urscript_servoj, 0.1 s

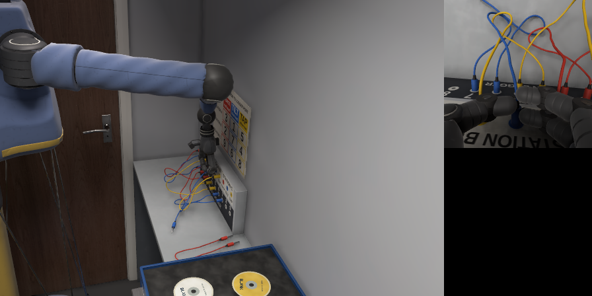R joints 88 31 -114 99 -67 -10 77, 750 -162 163, 6 -5 -100, 17 98 -4, 0, tips 0 -13 158, 15 6 159, -15 13 160. Torso joints 946. Base. Camera -64 -1661 1144, 45 77 -45, 88 -48 6
servoj([1.5360, 0.5406, -1.9828, 1.7230, -1.1767, -0.1756, 1.3448])
rq_move(255)
set_thumb([0.000, -0.013, 0.158])
set_index([0.015, 0.006, 0.159])
set_middle([-0.015, 0.013, 0.160])
set_torso([0.946])
set_base([0.000, 0.000, 0.0000])

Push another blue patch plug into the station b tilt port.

servoj([1.5361, 0.5358, -1.9829, 1.7198, -1.1865, -0.1784, 1.3563])
set_thumb([0.000, -0.010, 0.157])
set_middle([-0.015, 0.009, 0.158])
set_base([0.000, 0.000, -0.0001])
